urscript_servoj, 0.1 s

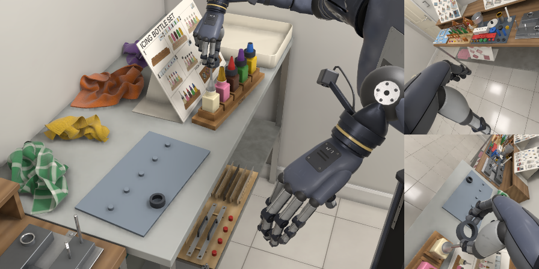R joints -48 48 64 96 99 -87 -70, 246 -579 243, 1 0 -100, 75 66 0, 35, tips 15 21 124, 24 71 125, 6 71 125, -10 43 56, -22 41 51. L joints 79 53 -58 124 63 -97 61, 498 201 437, 0 0 -100, -100 0 0, 96, tips 15 12 123, 21 -106 124, 4 -106 125, -13 -107 122, -28 -104 102. Torso joints 887. Camera 856 610 997, -34 -71 -62, -90 44 0
servoj([-0.8386, 0.8458, 1.1170, 1.6784, 1.7359, -1.5253, -1.2292]) # right
rq_move(162) # right
set_thumb([0.015, 0.021, 0.124]) # right
set_index([0.024, 0.071, 0.125]) # right
set_middle([0.006, 0.071, 0.125]) # right
set_ring([-0.010, 0.043, 0.056]) # right
set_little([-0.022, 0.041, 0.051]) # right
servoj([1.3810, 0.9242, -1.0102, 2.1609, 1.0986, -1.6994, 1.0664]) # left
rq_move(0) # left
set_thumb([0.015, 0.012, 0.123]) # left
set_index([0.021, -0.106, 0.124]) # left
set_middle([0.004, -0.106, 0.125]) # left
set_ring([-0.013, -0.107, 0.122]) # left
set_little([-0.028, -0.104, 0.102]) # left
set_torso([0.887])

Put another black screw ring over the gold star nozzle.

servoj([-0.8718, 0.8510, 1.2107, 1.5641, 1.7596, -1.6340, -1.3513]) # right
rq_move(202) # right
set_thumb([0.016, 0.036, 0.121]) # right
set_index([0.023, 0.063, 0.124]) # right
set_middle([0.006, 0.063, 0.123]) # right
set_little([-0.021, 0.041, 0.051]) # right
